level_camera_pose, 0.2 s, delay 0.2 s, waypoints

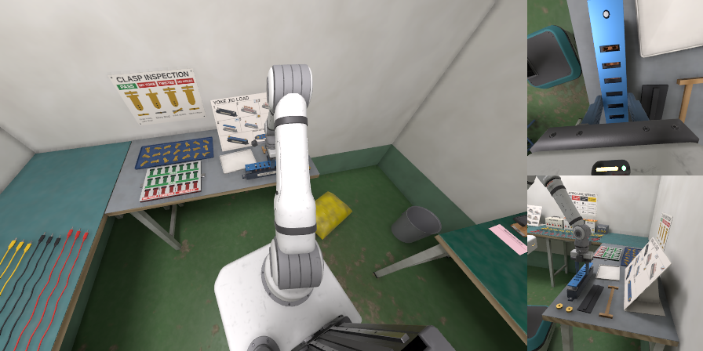R 41 687 656, 0 100 0, -22 0 97, 44. Camera 766, 0 77 64, 100 0 0
R510672414500600500478500597044

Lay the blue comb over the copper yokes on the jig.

R510676414500600500478500597039
